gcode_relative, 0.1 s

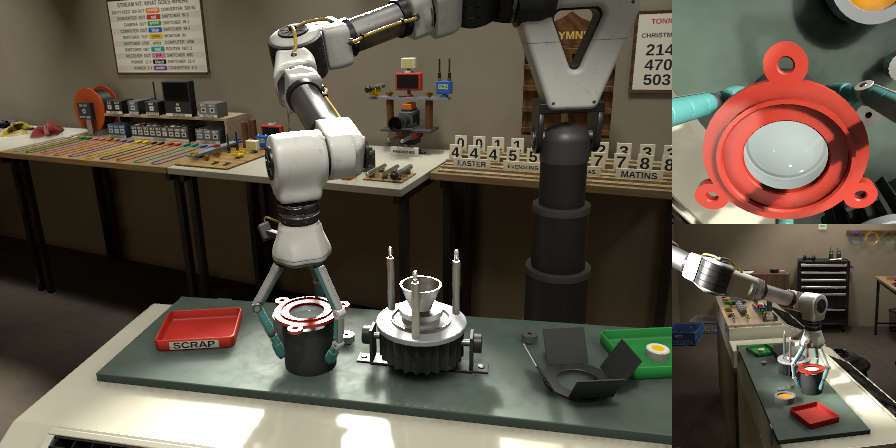R 548 -494 885, 0 0 -100, -37 93 0, 73, tips 0 -42 199, 39 22 199, -37 22 199. Base. Camera 1385 -335 1364, -94 -12 -32, -11 99 -5

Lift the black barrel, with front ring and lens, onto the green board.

G91 G1 X-0.3 Y-0.6 Z-1.3 A0.0 B0.0 C0.0 S58.8
M100 (thumb) 0.0 -2.8 0.5
M100 (index) 5.2 3.4 1.7
M100 (middle) -4.0 3.3 0.7
